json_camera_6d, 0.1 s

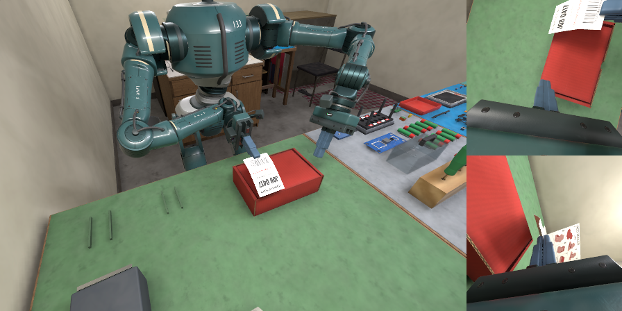R 62 -1 595, 40 75 -53, 9 -61 -79, 0. L 242 -7 593, -28 92 28, -47 -39 80, 0. Base. Camera 1330, -1 -77 -64
{"right": {"position": [0.062, -0.001, 0.595], "rotation": [0.913, -0.265, 0.309, 0.088, -0.611, -0.787], "gripper": 0.000}, "left": {"position": [0.242, -0.007, 0.593], "rotation": [-0.840, -0.088, -0.536, -0.466, -0.388, 0.795], "gripper": 0.000}, "base": [0.000, 0.000, 0.000]}

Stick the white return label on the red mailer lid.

{"right": {"position": [0.099, -0.018, 0.617], "rotation": [0.912, -0.268, 0.310, 0.088, -0.611, -0.787], "gripper": 0.000}, "left": {"position": [0.242, -0.008, 0.592], "rotation": [-0.840, -0.089, -0.536, -0.466, -0.387, 0.795], "gripper": 0.000}, "base": [0.000, 0.000, 0.000]}
